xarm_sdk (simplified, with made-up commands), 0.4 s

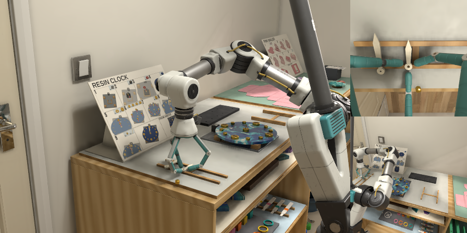R 447 239 831, 0 0 -100, -89 45 0, 26, tips 0 -19 168, 17 9 167, -17 9 168. Base. Camera -286 1205 1418, 59 -75 -30, -78 -62 0
arm.set_servo_cartesian([446.6, 238.6, 831.5, 179.9, 0.1, -116.7])
arm.set_gripper_position(125)
arm.move_thumb(0.0, -19.3, 167.5)
arm.move_index(16.6, 9.5, 167.3)
arm.move_middle(-16.9, 9.4, 167.6)
base.move(0.0, 0.0, 0.0)

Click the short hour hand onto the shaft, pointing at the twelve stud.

arm.set_servo_cartesian([446.7, 238.6, 831.6, 179.9, 0.1, -116.8])
arm.set_gripper_position(54)
arm.move_thumb(0.0, -10.6, 167.5)
arm.move_index(10.1, 6.2, 167.3)
arm.move_middle(-9.6, 5.1, 167.6)
